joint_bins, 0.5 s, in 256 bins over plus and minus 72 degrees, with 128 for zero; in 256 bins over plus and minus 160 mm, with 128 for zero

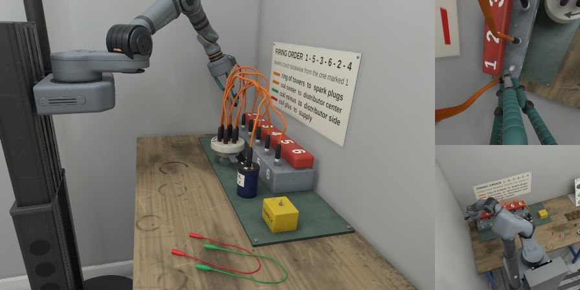R joints 10 -53 53 78 -46 44 99, 665 255 204, 42 -8 -91, -62 -75 -22, 20. Torso joints 941. Base. Camera 174 -991 515, 29 88 -37, 95 -31 3

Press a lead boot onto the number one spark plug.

128 128 134 125 125 125 132 20 128 128 128 128
